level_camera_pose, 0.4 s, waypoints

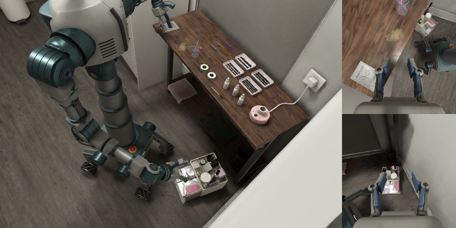R 115 1082 401, 78 56 28, 35 -1 -94, 64. L 8 910 1191, 39 88 -26, -55 -1 -83, 44. Base. Camera 1772, 3 84 55, 100 -3 0
R529771350578556528535499406064 L502727548539588474445499417044 B500500500

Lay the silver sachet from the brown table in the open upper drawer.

L504729579540590482458500409044
